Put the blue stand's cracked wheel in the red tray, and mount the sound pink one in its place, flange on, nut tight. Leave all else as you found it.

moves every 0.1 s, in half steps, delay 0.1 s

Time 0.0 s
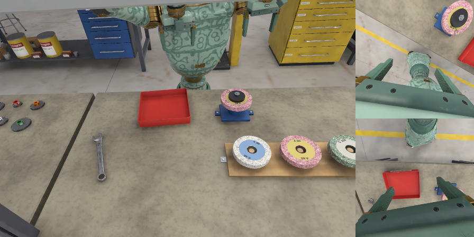C545 R495611462500600499598500521110e423567472 L578607473500600500402500478110e633565518

hold
B501500500
B503500500
R500500500 L500500500 B507500500
R500500500 B510500500
B513500500
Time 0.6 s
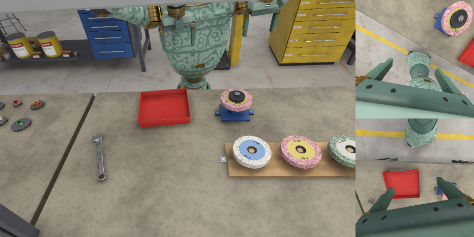C545 R495611461500600499598500521110e424567471 L578607472500600500402500478110e633565517

B516500500
B519500500
B522500500
B524500500
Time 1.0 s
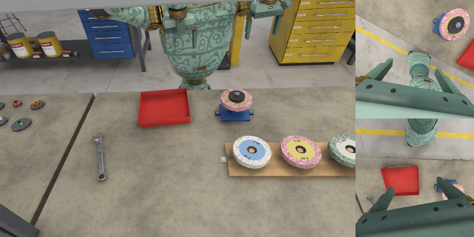C545 R496611453500600499598500521110e426567462 L580607465500600500402500478110e635565508

B525500500
B526500500
L500498503 B527500500
B527500500
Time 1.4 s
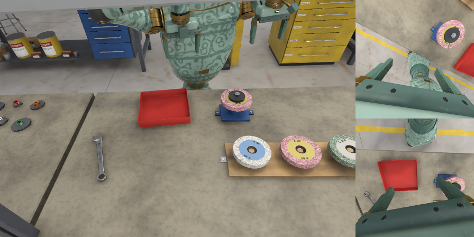C545 R499611443500600499598500521110e428567452 L582607454500600500402500478110e637565497

B527500500
B527500500
B526500500
B524500500
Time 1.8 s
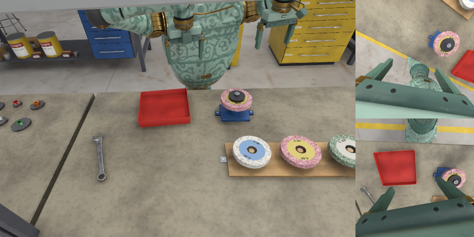C545 R501611432500600499598500521110e430567441 L584607443500600500402500478110e640565487

B523500500
B521500500
B518500500
B515500500
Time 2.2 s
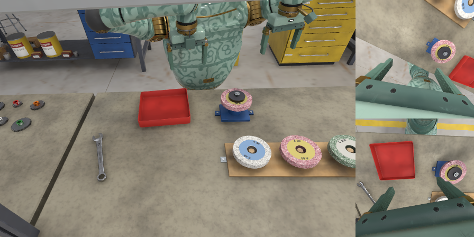C545 R503611423500600499598500521110e432567432 L586607434500600500402500478110e642565478

B512500500
B509500500
B506500500
hold
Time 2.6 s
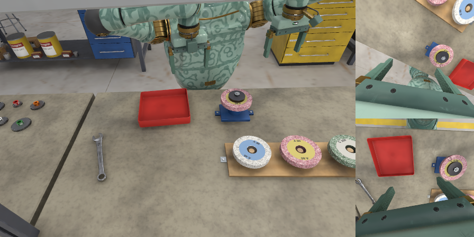C545 R504611418500600499598500521110e433567428 L587607429500600500402500478110e642565474

hold
hold
hold
hold
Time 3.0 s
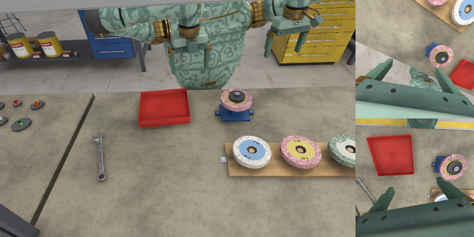C545 R504611418500600499598500521110e433567428 L587607429500600500402500478110e642565474

R486516495500516500475
R474532492500532500500
R469540488500540500500
R473536490501538502500
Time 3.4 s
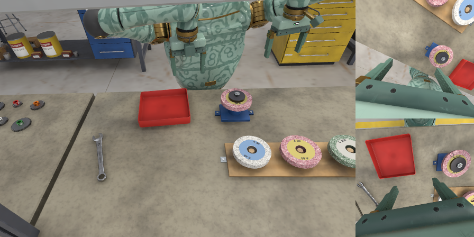C545 R501616417500600499600500507085e429571428 L588607429500600500402500478110e642565474

R484520495501524502500
R494506499500510500500
hold
hold
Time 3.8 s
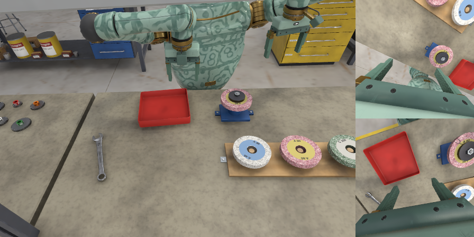C545 R498620415500600500600500492085e428573429 L588607429500600500402500478110e642565474

hold
hold
L498500501500504500500
L497502500500512500500
L496504498500520497500
